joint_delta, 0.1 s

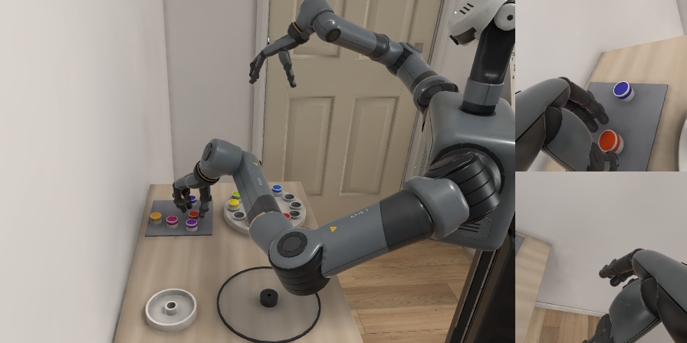R joints 60 88 -29 123 82 -85 51, 546 -265 318, 0 0 -100, 100 0 0, 96, tips 17 -13 122, 29 106 123, 6 107 125, -18 107 121. L joints 53 38 -55 95 39 -67 45, 660 46 40, 1 0 -100, -95 32 -1, 36, tips 17 -21 123, 26 -73 125, 6 -73 125, -13 -40 67. Torso joints 565. Base. Camera 233 921 666, 25 -85 -47, -95 -30 4

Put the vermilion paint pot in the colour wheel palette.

L492496495494489511502499t500500500i500500500m500500500r500500499 B500500500
